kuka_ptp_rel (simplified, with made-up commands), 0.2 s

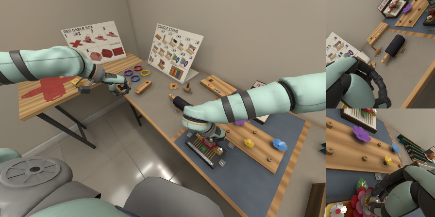R joints 110 29 -104 112 -129 118 -39, 396 -80 859, 1 0 -100, 22 -98 0, 9, tips 13 28 104, 20 48 105, 5 51 105. L joints 45 113 -36 126 126 -47 2, 422 317 992, 0 0 -100, -76 65 0, 0, tips 15 -33 90, 17 -42 91, 6 -37 57. Torso joints 202. Base. Camera 163 30 1315, 57 24 -79, 32 -94 -6

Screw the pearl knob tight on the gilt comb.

R: PTP_REL {A1 -4.29, A2 0.32, A3 4.10, A4 -8.53, A5 7.08, A6 5.20, A7 10.19}
R: GRIP(0.0)
R: SET_middle({middle_x 0.1, middle_y -1.2, middle_z -0.2})
